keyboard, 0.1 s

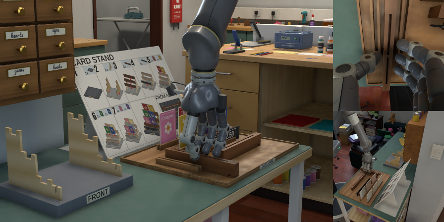R 85 387 1282, -1 100 10, 61 -7 79, 26, tips 0 -26 176, 30 24 178, 0 24 178, -30 24 178. Base. Camera 448, 0 22 98, 100 0 0

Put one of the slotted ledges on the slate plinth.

> f4
